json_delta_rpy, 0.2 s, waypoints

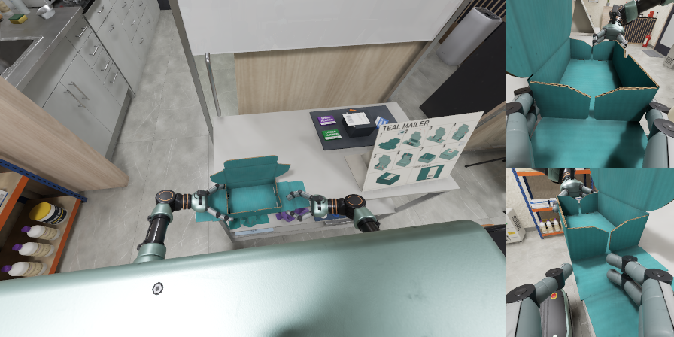R 339 -190 23, 27 89 -36, 96 -28 3, 44, tips 0 -31 145, 12 30 147, -12 30 146. L 386 61 33, 3 -95 -31, -100 -3 0, 126, tips 0 77 144, 12 -70 147, -12 -70 147. Base. Head -7 60. Camera 115 -6 755, 49 -6 -87, -12 -99 0

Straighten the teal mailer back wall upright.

{"right": {"position": {"x": -2.2, "y": -0.2, "z": -8.6}, "rotation": {"roll": -0.2, "pitch": 1.7, "yaw": 0.1}, "grip": 0.36, "thumb": {"thumb_x": 0.0, "thumb_y": 0.0, "thumb_z": 0.1}, "index": {"index_x": 0.0, "index_y": 0.1, "index_z": 0.0}, "middle": {"middle_x": 0.0, "middle_y": 2.6, "middle_z": 1.5}}, "left": {"position": {"x": 0.7, "y": -4.8, "z": -1.4}, "rotation": {"roll": -0.3, "pitch": 0.1, "yaw": 0.0}, "grip": 0.91, "thumb": {"thumb_x": 0.0, "thumb_y": -23.0, "thumb_z": 6.6}, "index": {"index_x": 0.0, "index_y": 16.8, "index_z": 4.5}, "middle": {"middle_x": 0.0, "middle_y": 26.8, "middle_z": 4.1}}, "base": {"forward": 0.0, "left": -0.1, "turn_left": 0.0}}
